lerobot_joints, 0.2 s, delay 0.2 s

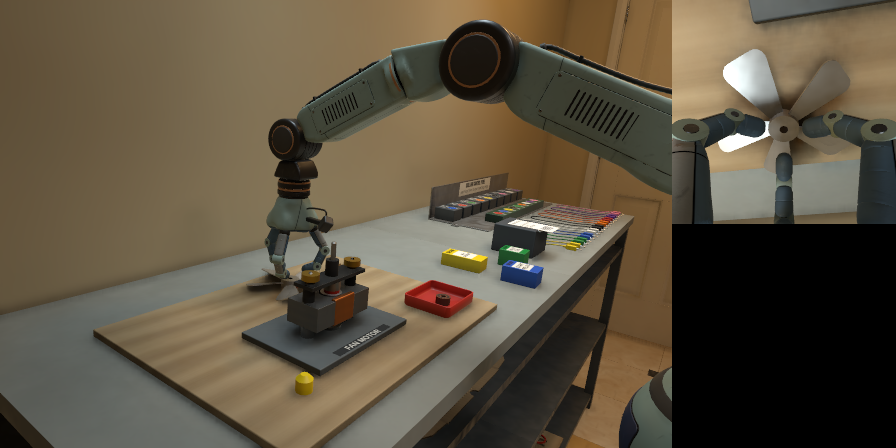R joints -4 54 57 -1 62 -48, 644 45 38, 0 0 -100, 61 80 -1, 40, tips 0 -28 133, 24 14 133, -24 14 133. Torso joints 286. Base. Camera 44 697 353, 59 -77 -24, -78 -62 7
{"j1.pos": -4.0, "j2.pos": 54.0, "j3.pos": 57.2, "j4.pos": -0.8, "j5.pos": 62.0, "j6.pos": -48.4, "grip.pos": 28, "thumb_x.pos": 0.0, "thumb_y.pos": -28.4, "thumb_z.pos": 132.6, "index_x.pos": 23.8, "index_y.pos": 14.3, "index_z.pos": 132.7, "middle_x.pos": -24.1, "middle_y.pos": 14.1, "middle_z.pos": 132.7, "t1.pos": 286.1, "forward.pos": 0.0, "left.pos": 0.0, "turn_left.pos": 0.0}

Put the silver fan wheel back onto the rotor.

{"j1.pos": -4.0, "j2.pos": 55.2, "j3.pos": 57.3, "j4.pos": -0.8, "j5.pos": 60.4, "j6.pos": -48.3, "grip.pos": 29, "thumb_x.pos": 0.0, "thumb_y.pos": -28.7, "thumb_z.pos": 133.0, "index_x.pos": 24.3, "index_y.pos": 14.7, "index_z.pos": 132.9, "middle_x.pos": -24.6, "middle_y.pos": 14.5, "middle_z.pos": 132.9, "t1.pos": 286.1, "forward.pos": 0.0, "left.pos": 0.0, "turn_left.pos": 0.0}
